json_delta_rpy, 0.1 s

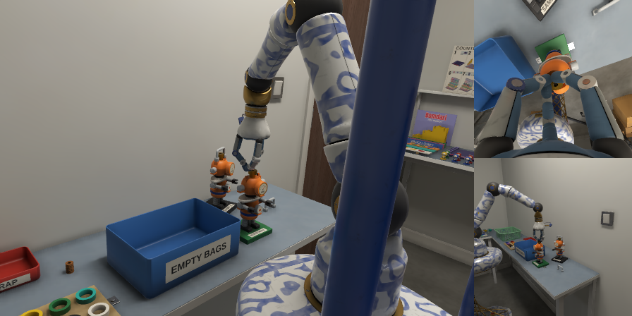R 527 -59 1003, 1 0 -100, -58 -81 -1, 7, tips 0 -10 144, 11 -1 143, -10 -7 139. Base. Camera -282 422 1305, 85 -45 -28, -46 -89 6

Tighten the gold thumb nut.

{"arm": {"grip": 0.00}}
